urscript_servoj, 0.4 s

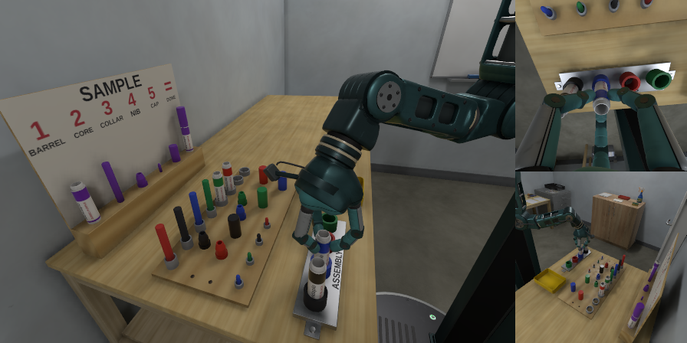R joints -36 -9 117 13 -71 161, 315 200 84, 0 -1 -100, -57 -82 1, 22, tips 0 -19 151, 17 10 152, -17 10 152. Torso joints 805. Base. Camera 289 520 406, 35 -79 -50, -93 -36 -6
servoj([-0.6345, -0.1512, 2.0383, 0.2184, -1.2335, 2.8094])
rq_move(217)
set_thumb([0.000, -0.019, 0.151])
set_index([0.017, 0.010, 0.152])
set_middle([-0.017, 0.010, 0.152])
set_torso([0.805])
set_base([0.000, 0.000, 0.0000])

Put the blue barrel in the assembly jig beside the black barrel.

servoj([-0.6343, -0.1532, 2.0311, 0.2191, -1.2264, 2.8074])
rq_move(191)
set_thumb([0.000, -0.028, 0.151])
set_index([0.025, 0.014, 0.152])
set_middle([-0.024, 0.014, 0.152])
set_base([0.000, 0.000, -0.0001])
